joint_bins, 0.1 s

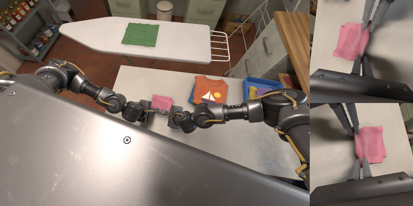R joints 64 7 -124 101 -15 -50 -131, 397 54 813, 37 44 -82, 87 14 47, 9. L joints 44 40 -108 118 1 -63 21, 380 147 813, 49 -22 -84, -87 -14 -47, 7. Torso joints 855. Base. Camera 108 23 1529, 41 16 -90, 36 -93 0

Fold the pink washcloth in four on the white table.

128 128 128 129 128 127 128 51 128 128 126 129 130 127 128 64 128 128 128 128
